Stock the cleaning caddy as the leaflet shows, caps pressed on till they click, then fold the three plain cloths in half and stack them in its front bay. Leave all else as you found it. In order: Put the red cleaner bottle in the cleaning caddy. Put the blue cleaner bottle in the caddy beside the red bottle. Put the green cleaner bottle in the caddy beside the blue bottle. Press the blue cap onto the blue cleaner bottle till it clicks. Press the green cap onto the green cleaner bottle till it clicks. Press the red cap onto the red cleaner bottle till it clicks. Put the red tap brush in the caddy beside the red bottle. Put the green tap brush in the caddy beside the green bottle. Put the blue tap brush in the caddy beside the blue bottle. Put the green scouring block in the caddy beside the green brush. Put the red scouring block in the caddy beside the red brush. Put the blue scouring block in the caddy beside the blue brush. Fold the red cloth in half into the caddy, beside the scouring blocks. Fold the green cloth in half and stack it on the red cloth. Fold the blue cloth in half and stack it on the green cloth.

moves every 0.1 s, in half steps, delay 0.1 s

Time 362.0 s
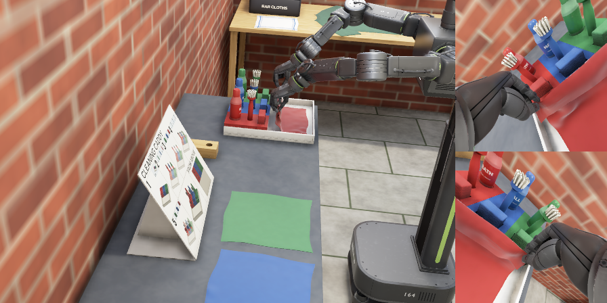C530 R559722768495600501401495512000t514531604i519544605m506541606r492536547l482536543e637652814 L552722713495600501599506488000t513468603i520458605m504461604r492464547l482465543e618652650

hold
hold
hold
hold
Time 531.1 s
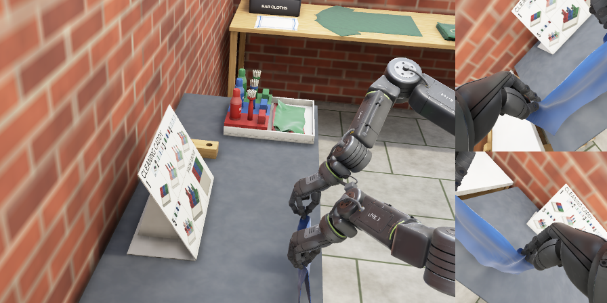C530 R554704521500600500400500505000t510537602i521539604m505548604r491536547l482535543e617635579 L548705476500600500598500480000t513466603i521459605m502459603r491464547l482465543e593638402

R535482491 L537482491
R522488494 L522488494
hold
hold
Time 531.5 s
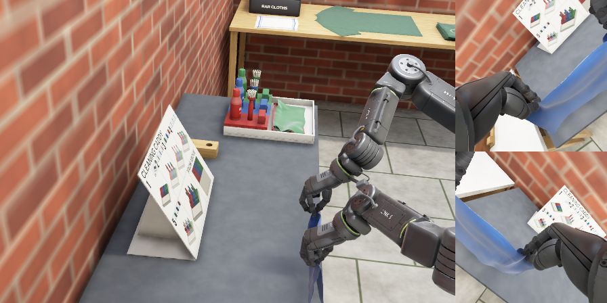C530 R560701519500600500400500505000t510537602i521539604m505548604r491536547l482535543e620633581 L554702475500600500598500481000t513466603i521459605m502459603r491464547l482465543e595635399

hold
hold
hold
hold
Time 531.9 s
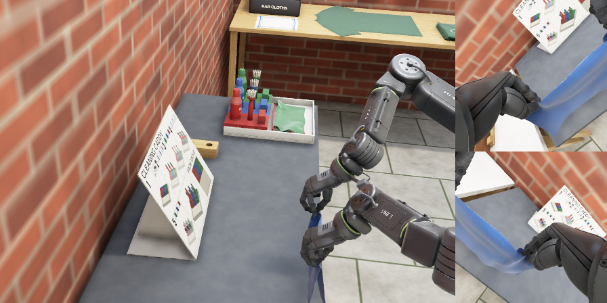C530 R560701519500600500400500505000t510537602i521539604m505548604r491536547l482535543e620632581 L554702475500600500598499480000t513466603i521459605m502459603r491464547l482465543e595635399

hold
hold
hold
hold
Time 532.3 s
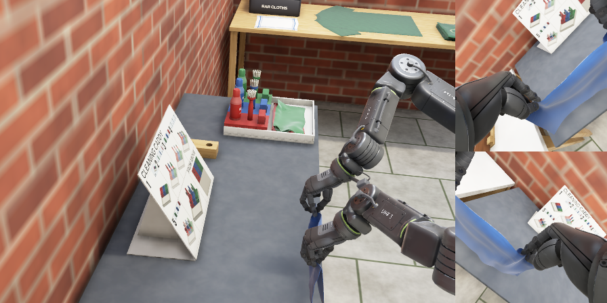C530 R560701519500600500400500505000t510537602i521539604m505548604r491536547l482535543e620632581 L554702475500600500598499480000t513466603i521459605m502459603r491464547l482465543e595635399

hold
hold
hold
hold
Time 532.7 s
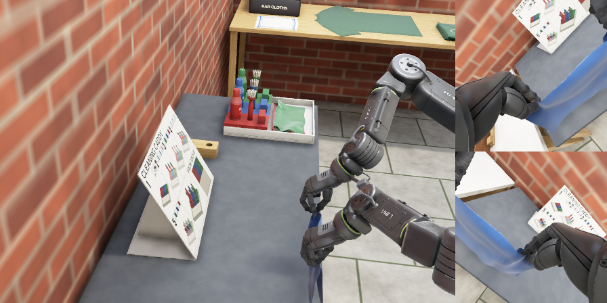C530 R560701519500600500400500505000t510537602i521539604m505548604r491536547l482535543e620632581 L554702475500600500598499480000t513466603i521459605m502459603r491464547l482465543e595635399

hold
hold
hold
hold
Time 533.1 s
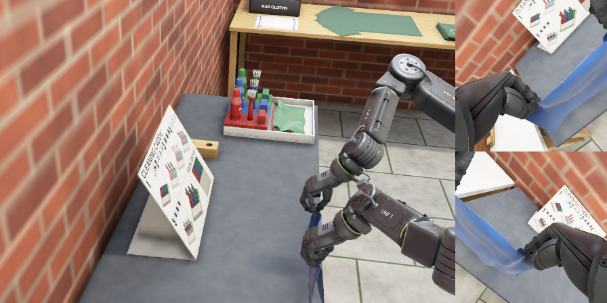C530 R560701519500600500400500505000t510537602i521539604m505548604r491536547l482535543e620632581 L554702475500600500598499480000t513466603i521459605m502459603r491464547l482465543e595635399

hold
hold
hold
hold
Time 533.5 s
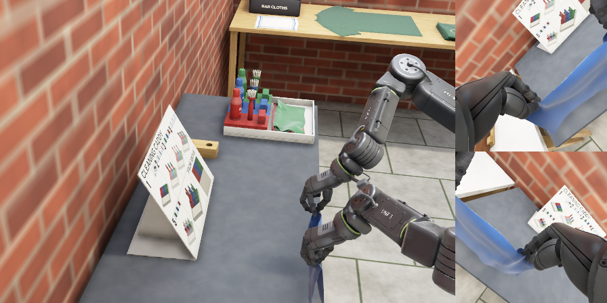C530 R560701519500600500400500505000t510537602i521539604m505548604r491536547l482535543e620632581 L554702475500600500598499480000t513466603i521459605m502459603r491464547l482465543e595635399

hold
hold
hold
hold
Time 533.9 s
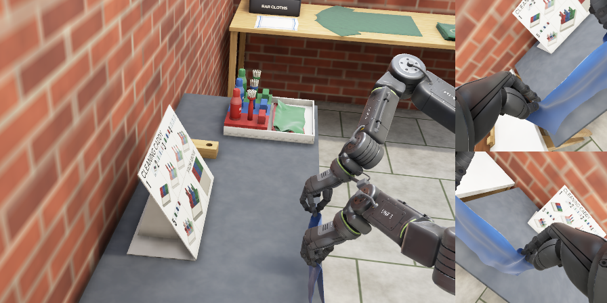C530 R560701519500600500400500505000t510537602i521539604m505548604r491536547l482535543e620632581 L554702475500600500598499480000t513466603i521459605m502459603r491464547l482465543e595635399

hold
hold
hold
hold
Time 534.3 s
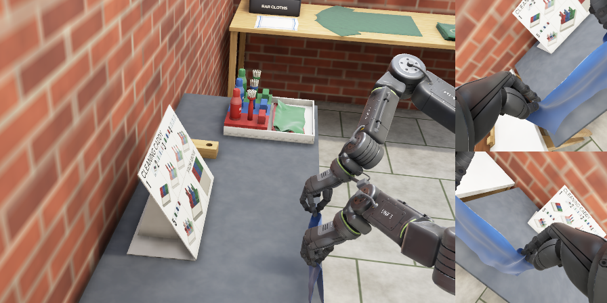C530 R560701519500600500400500505000t510537602i521539604m505548604r491536547l482535543e620632581 L554702475500600500598499480000t513466603i521459605m502459603r491464547l482465543e595635399

hold
hold
hold
hold
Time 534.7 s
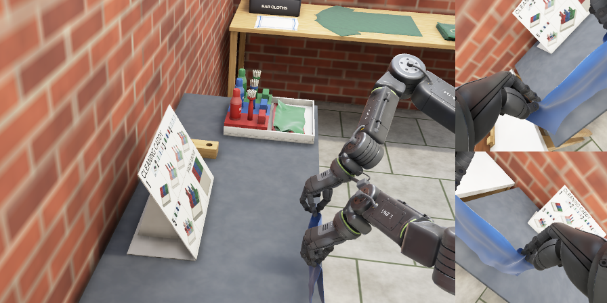C530 R560701519500600500400500505000t510537602i521539604m505548604r491536547l482535543e620632581 L554702475500600500598499480000t513466603i521459605m502459603r491464547l482465543e595635399

hold
hold
hold
hold
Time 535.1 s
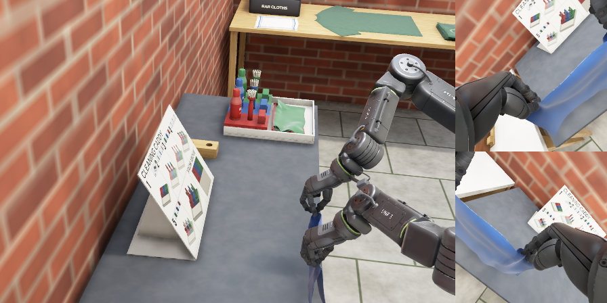C530 R560701519500600500400500505000t510537602i521539604m505548604r491536547l482535543e620632581 L554702475500600500598499480000t513466603i521459605m502459603r491464547l482465543e595635399

hold
hold
hold
hold
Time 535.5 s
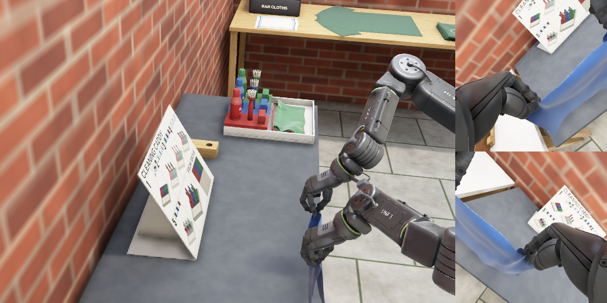C530 R560701519500600500400500505000t510537602i521539604m505548604r491536547l482535543e620632581 L554702475500600500598499480000t513466603i521459605m502459603r491464547l482465543e595635399

hold
hold
hold
hold
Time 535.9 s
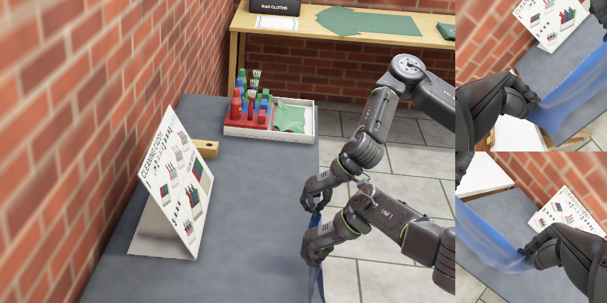C530 R560701519500600500400500505000t510537602i521539604m505548604r491536547l482535543e620632581 L554702475500600500598499480000t513466603i521459605m502459603r491464547l482465543e595635399

hold
hold
hold
hold
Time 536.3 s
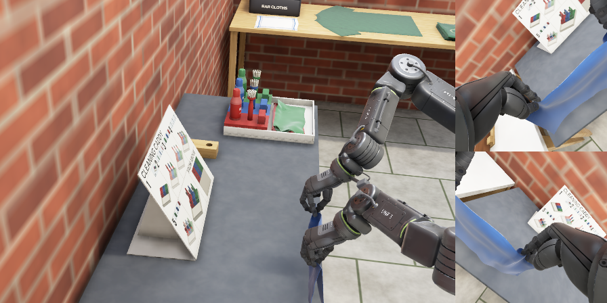C530 R560701519500600500400500505000t510537602i521539604m505548604r491536547l482535543e620632581 L554702475500600500598499480000t513466603i521459605m502459603r491464547l482465543e595635399

hold
hold
hold
hold
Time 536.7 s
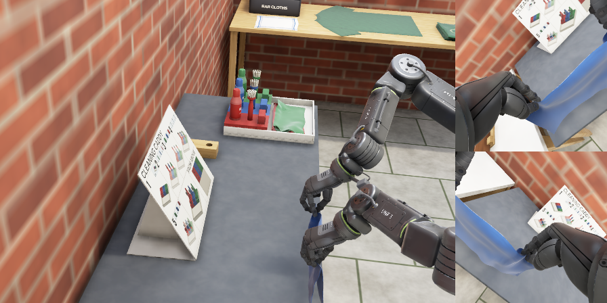C530 R560701519500600500400500505000t510537602i521539604m505548604r491536547l482535543e620632581 L554702475500600500598499480000t513466603i521459605m502459603r491464547l482465543e595635399

hold
hold
hold
hold
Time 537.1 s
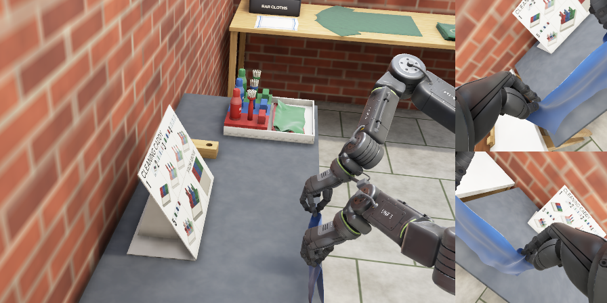C530 R560701519500600500400500505000t510537602i521539604m505548604r491536547l482535543e620632581 L554702475500600500598499480000t513466603i521459605m502459603r491464547l482465543e595635399

hold
hold
hold
hold
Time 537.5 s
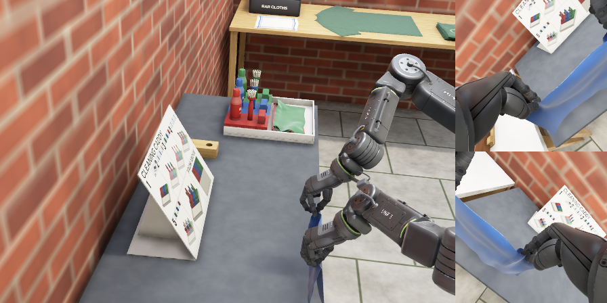C530 R560701519500600500400500505000t510537602i521539604m505548604r491536547l482535543e620632581 L554702475500600500598499480000t513466603i521459605m502459603r491464547l482465543e595635399

hold
hold
hold
hold
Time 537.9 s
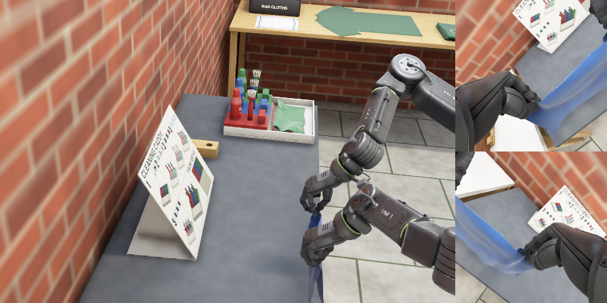C530 R560701519500600500400500505000t510537602i521539604m505548604r491536547l482535543e620632581 L554702475500600500598499480000t513466603i521459605m502459603r491464547l482465543e595635399

hold
hold
hold
hold
hold
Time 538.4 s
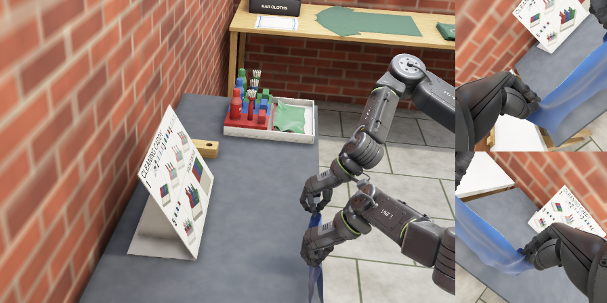C530 R560701519500600500400500505000t510537602i521539604m505548604r491536547l482535543e620632581 L554702475500600500598499480000t513466603i521459605m502459603r491464547l482465543e595635399

hold
hold
hold
hold
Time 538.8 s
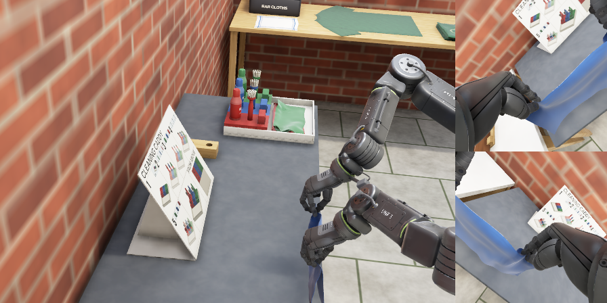C530 R560701519500600500400500505000t510537602i521539604m505548604r491536547l482535543e620632581 L554702475500600500598499480000t513466603i521459605m502459603r491464547l482465543e595635399

hold
hold
hold
hold
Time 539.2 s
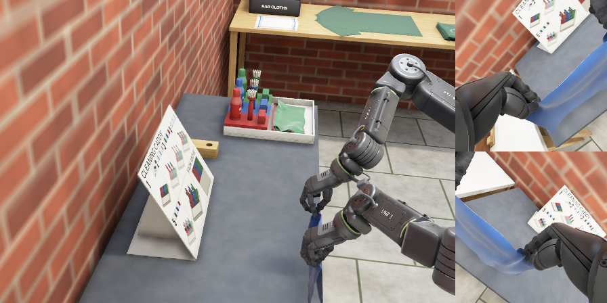C530 R560701519500600500400500505000t510537602i521539604m505548604r491536547l482535543e620632581 L554702475500600500598499480000t513466603i521459605m502459603r491464547l482465543e595635399

hold
hold
hold
B500499500
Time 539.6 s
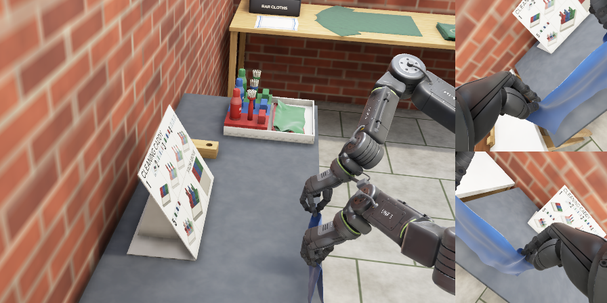C530 R560701519500600500400500505000t510537602i521539604m505548604r491536547l482535543e620632581 L554702475500600500598499480000t513466603i521459605m502459603r491464547l482465543e595635399

B500496500
B500492500
B500487500
B500482500
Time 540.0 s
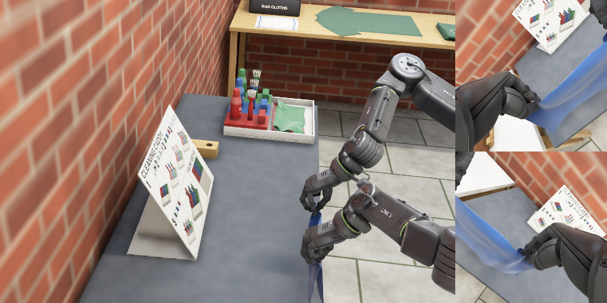C530 R560701521500600500400500505000t510537602i521539604m505548604r491536547l482535543e620632582 L554702476500600500598499480000t513466603i521459605m502459603r491464547l482465543e595635401

B500477500
B500473500
B500469500
B500464500
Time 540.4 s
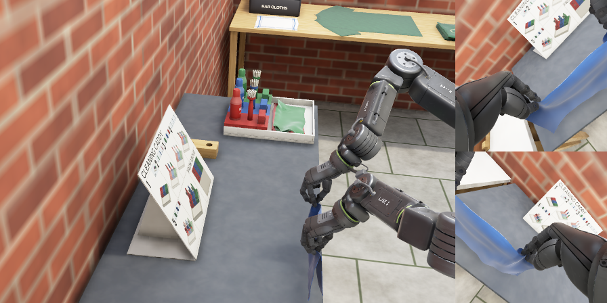C530 R561701531500600500400500505000t510537602i521539604m505548604r491536547l482535543e621632591 L555702486500600500598499480000t513466603i521459605m502459603r491464547l482465543e596635410

B500460500
B500456500
B500452499
B500448499
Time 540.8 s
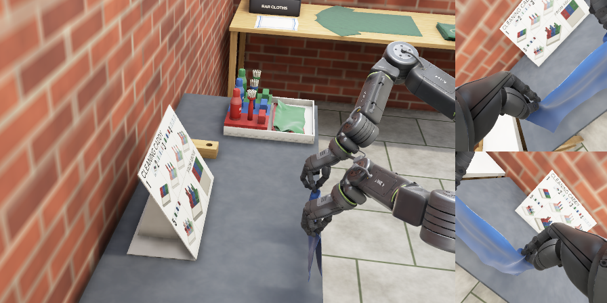C530 R563701548500600500400500505000t510537602i521539604m505548604r491536547l482535543e623632607 L557702503500600500598499480000t513466603i521459605m502459603r491464547l482465543e598635426

B500445500
B500442500
B500439500
B500436500
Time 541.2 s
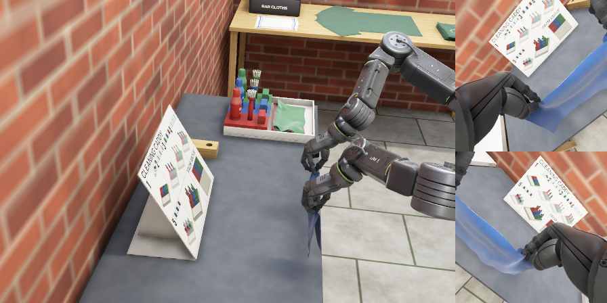C530 R566701572500600500400500505000t510537602i521539604m505548604r491536547l482535543e626632630 L560702527500600500598499480000t513466603i521459605m502459603r491464547l482465543e601635449

B500434500
B500432500
B500430500
B500428500
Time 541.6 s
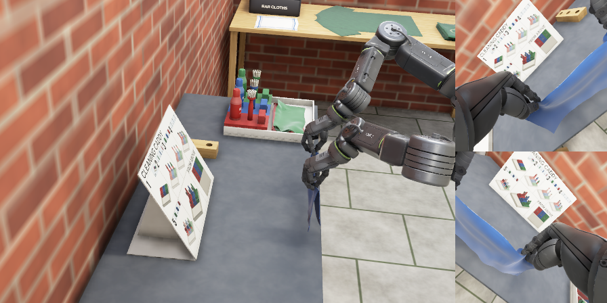C530 R570701600500600500400500505000t510537602i521539604m505548604r491536547l482535543e629632657 L564702555500600500598499480000t513466603i521459605m502459603r491464547l482465543e604635476

B500427499
B500426499
B500426500
B500425500
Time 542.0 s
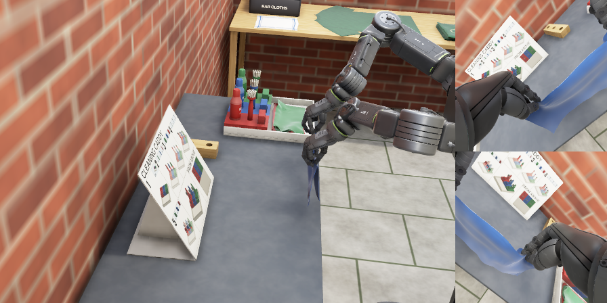C530 R573701630500600500400500506000t510537602i521539604m505548604r491536547l482535543e633632688 L568702586500600500598499480000t513466603i521459605m502459603r491464547l482465543e608635506

B500425500
B500425500
B500426500
B499427499
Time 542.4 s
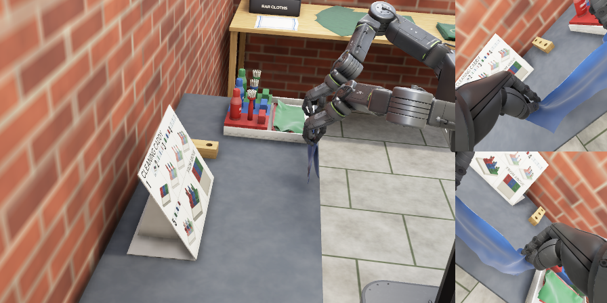C530 R577701662500600500400500505000t510537602i521539604m505548604r491536547l482535543e637632719 L572702617500600500598499480000t513466603i521459605m502459603r491464547l482465543e612635537

B499428499
B500430500
B501432500
B500433500
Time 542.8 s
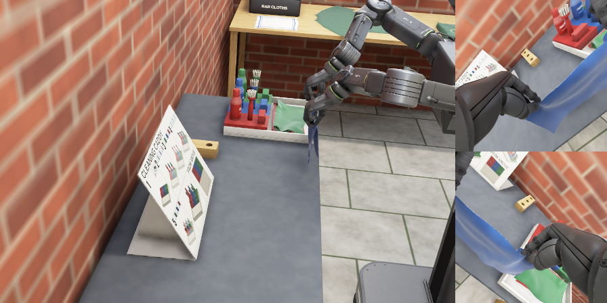C530 R582701692500600500400500506000t510537602i521539604m505548604r491536547l482535543e641632749 L576702647500600499598500480000t513466603i521459605m502459603r491464547l482465543e616635568

B500435500
B500438500
B500442499
B500445500
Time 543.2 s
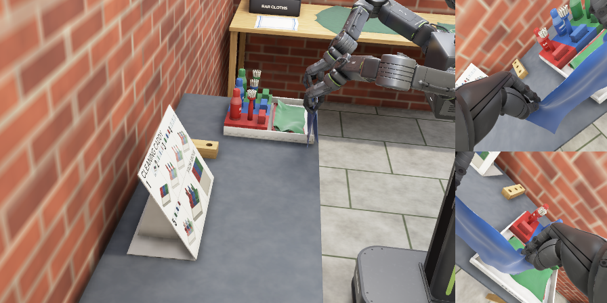C530 R585701718500600500400500506000t510537602i521539604m505548604r491536547l482535543e644632776 L579702674500600499598499480000t513466603i521459605m502459603r491464547l482465543e619635595

B500448500
B500451500
B500455500
B500459500
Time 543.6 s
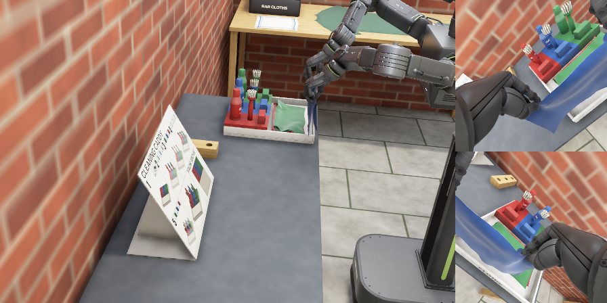C530 R587701740500600500400500506000t510537602i521539604m505548604r491536547l482535543e647632798 L581702695500600499598499480000t513466603i521459605m502459603r491464547l482465543e622635617

B500463500
B500468500
B500472500
B500477500
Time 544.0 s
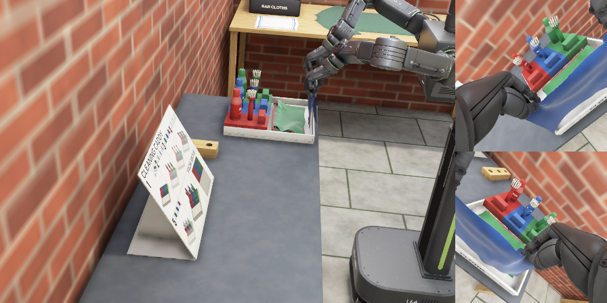C530 R589701755500600500400500506000t510537602i521539604m505548604r491536547l482535543e649632814 L583702710500600499598499480000t513466603i521459605m502459603r491464547l482465543e624635632

B500481500
B500486500
B500490500
hold
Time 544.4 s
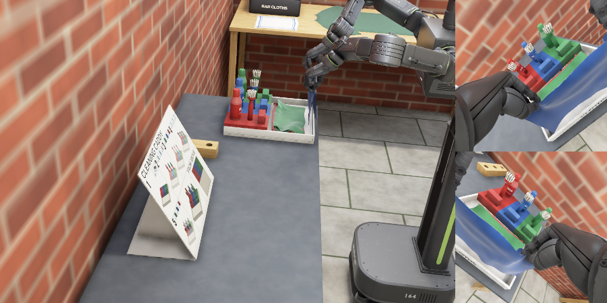C530 R590701762500600500400500506000t510537602i521539604m505548604r491536547l482535543e650632822 L584702717500600499598499480000t513466603i521459605m502459603r491464547l482465543e625635641

hold
hold
hold
hold
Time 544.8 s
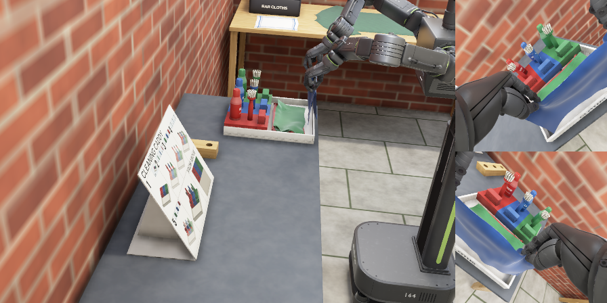C530 R590701762500600500400500506000t510537602i521539604m505548604r491536547l482535543e651632823 L584702717500600500598499480000t513466603i521459605m502459603r491464547l482465543e625635642

hold
R511502496 L511500496
R522504490 L522502490
R536508483 L536506483
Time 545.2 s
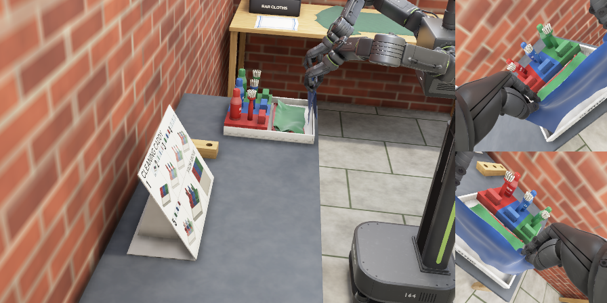C530 R591701762500600500400500506000t510537602i521539604m505548604r491536547l482535543e651632823 L585702717500600500598499480000t513466603i521459605m502459603r491464547l482465543e625635642

R545512479 L545508479
R550516478 L552514476500498500500
R552522478 L552518476
R545530479 L547528479
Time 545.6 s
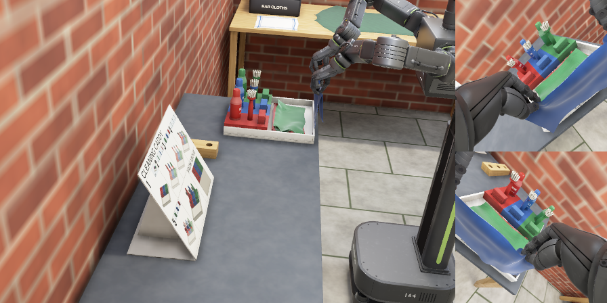C530 R597703759500600500400500506000t510537602i521539604m505548604r491536547l482535543e650633823 L591704714500600500598500480000t513466603i521459605m502459603r491464547l482465543e626636638

R541540482e486514491 L540538484e501516488
R529548488 L529548488500500500500e495524495
R520554492 L520554492e491528502
R511558498 L511558496e488530508
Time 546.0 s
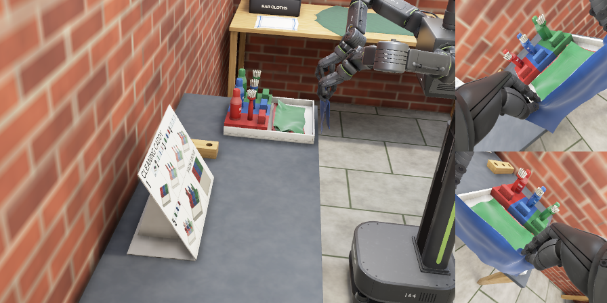C530 R603710756500600500400500506000t510537602i521539604m505548604r491536547l482535543e648635822 L597710711500600500598500481000t513466603i521459605m502459603r491464547l482465543e627638636

R502558500 L502560498
R494558501500498502500 L491556502502500502500
R485556503501500504500 L483554503501500504500
R475550503501500506500 L475550503501500506500
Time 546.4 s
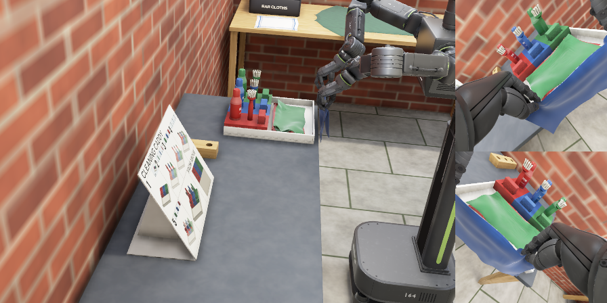C530 R603719756500600500400500505000t510537602i521539604m505548604r491536547l482535543e646640821 L597719711500600500598500481000t513466603i521459605m502459603r491464547l482465543e625643637

R466544505502500509500 L469544504502500509500
R460538506500500510500e484528486 L460538506502500509500
R456534507502500511500 L456532507502500511500
R451526508501500513500 L452526506501500513500
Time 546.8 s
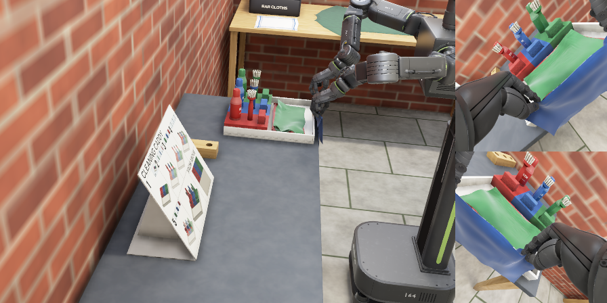C530 R597726757496600501400496506000t510537602i521539604m505548604r491536547l482535543e643646819 L591726712496600501598504481000t513466603i521459605m502459603r491464547l482465543e623649639

R449520508501500513500 L449520508501500515500
R445512507501500515500 L445514507503500515500e492518519
R445508507501500515500 L443508506503500515500e492512519
R445504509501500515500 L443506506503500515500
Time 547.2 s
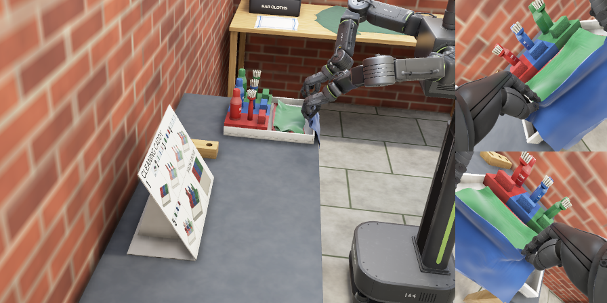C530 R589730758490599501401489505000t510537602i521539604m505548604r491536547l482535543e641650817 L583730713489599501598511481000t513466603i521459605m502459603r491464547l482465543e621653641

R443502508503500515500 L443502506501500515500
R445504509503500515500e489516485 L445504507501500515500
R445506507503500517500e488514481 L445504507503500515500
R445510507501500516500e488520481 L445508507503500515500
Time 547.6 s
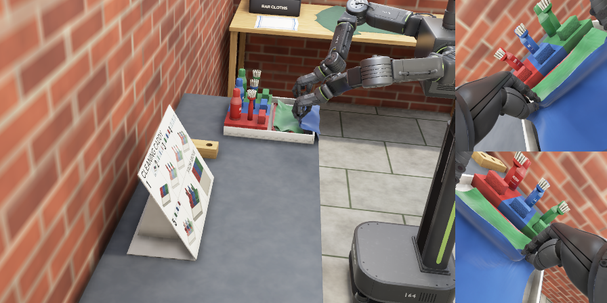C530 R579730759482598503402482505000t510537602i521539604m505548604r491536547l482535543e640652816 L573731714482598502596518481000t513466603i521459605m502459603r491464547l482465543e620654644

R445514507501500516500 L447514507503500515500
R447518507501500515500 L447518507503498517500
R449522508503498515500 L449522508503500517500e492530527
R455524509503500515500 L454526507501500515500
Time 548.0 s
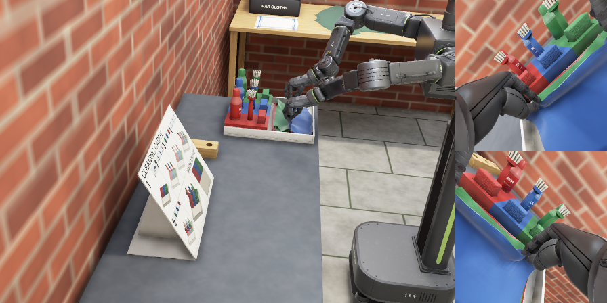C530 R570733760474597503404474505000t510537602i521539604m505548604r491536547l482535543e638655813 L564733715474597504595526481000t513466603i521459605m502459603r491464547l482465543e619658646

R460524506501500515500 L458524505501500513500
R469522504501500513500 L469522504502500511500
R477514503 L477516503
R487508503 L487508501501500506500
